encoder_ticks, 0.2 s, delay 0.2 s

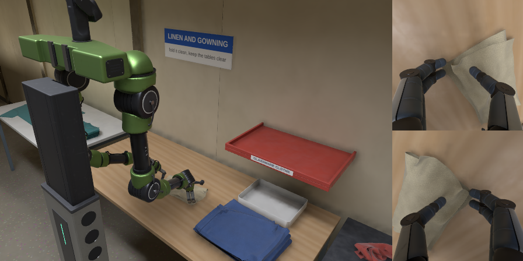R joints -10 -5 77 42 -29 115, 501 -113 44, 25 3 -97, -72 -67 -20, 42, tips 0 -30 145, 12 29 146, -12 29 146. L joints -10 -10 82 20 -21 146, 475 149 45, 24 4 -97, 87 -44 20, 43, tips 0 31 145, 12 -29 147, -12 -29 147. Torso joints 804. Base. Camera -524 -1007 1107, 69 58 -43, 65 -76 1
1934,1991,2923,2530,1717,3359,42,0,-30,145,12,29,146,-12,29,146,1935,1929,2984,2274,1805,3704,43,0,31,145,12,-29,147,-12,-29,147,804,0,0,2048

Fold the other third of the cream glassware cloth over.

1933,1974,2977,2487,1689,3409,42,0,-31,146,12,29,146,-12,29,146,1935,1914,3036,2246,1771,3735,43,0,31,145,12,-29,146,-12,-31,147,804,0,0,2048
